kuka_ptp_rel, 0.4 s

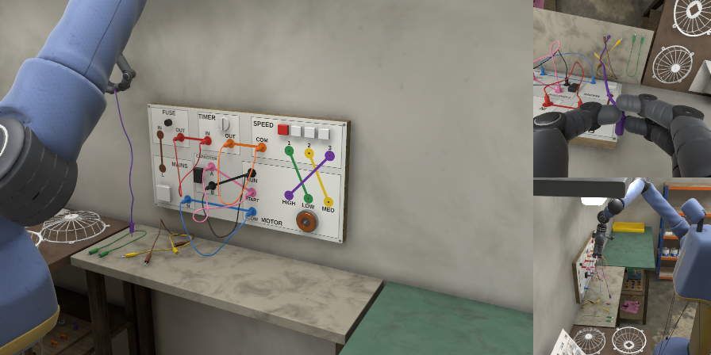R joints 137 -1 -110 89 -70 36 83, 718 214 1312, 20 0 -98, -14 99 -2, 0, tips 0 -12 158, 15 2 160, -15 13 161. Torso joints 699. Base. Camera -398 -933 1526, 83 48 -29, 50 -87 -1

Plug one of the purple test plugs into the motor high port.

; hold
